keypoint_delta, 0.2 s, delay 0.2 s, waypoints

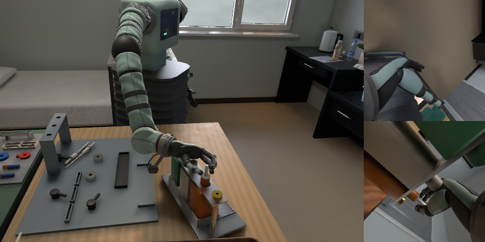R 77 416 518, 43 2 -90, 90 -4 43, 19, tips 12 24 104, 20 55 105, 5 56 105. L 113 657 1514, 53 10 -84, -17 -96 -22, 81, tips 13 10 103, 18 -89 104, 3 -90 105. Base. Camera 1469, 2 47 88, 100 -4 0

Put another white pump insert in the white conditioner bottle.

R500490500496500498504500502t500499500i500500500m500500500 L500500501499500499499500498 B500500500
